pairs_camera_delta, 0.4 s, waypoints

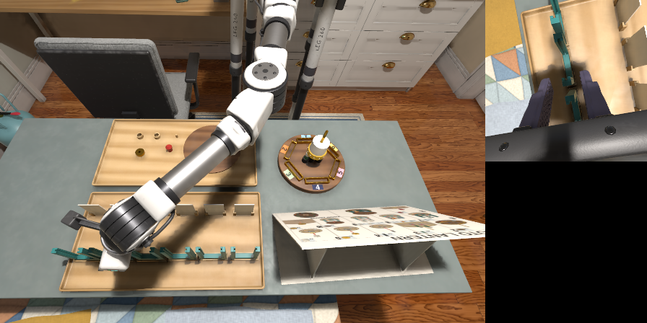R -289 194 542, -51 44 74, -2 -87 49, 34. Base. Camera 1509, 2 -51 -86

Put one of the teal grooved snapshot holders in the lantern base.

position x=-7 y=+20 z=+30 rotation rx=+0.0 ry=+0.3 rz=+0.4 | base forward=+0 left=+0 turn_left=+0.0
